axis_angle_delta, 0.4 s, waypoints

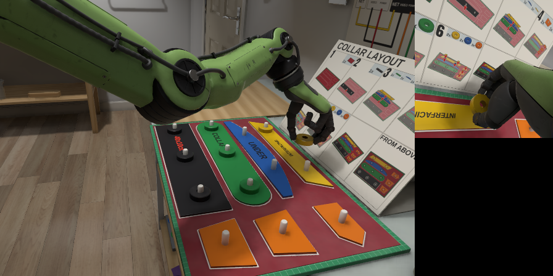R 529 -607 85, 0 0 -100, 13 -99 0, 34, tips 14 21 124, 24 69 126, 7 70 125, -11 43 56. Base. Camera -151 -557 397, 86 24 -45, 28 -96 3

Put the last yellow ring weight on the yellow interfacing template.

position: 0.3 0.3 0.1; rotation: -0.18 0.62 0.76 0.1; gripper: 1.9; thumb: 0.1 1.3 -0.2; index: -0.1 -0.7 -0.1; middle: 0.0 -0.7 -0.2; ring: 0.0 0.0 0.0
base: -1.7 0.0 -2.2
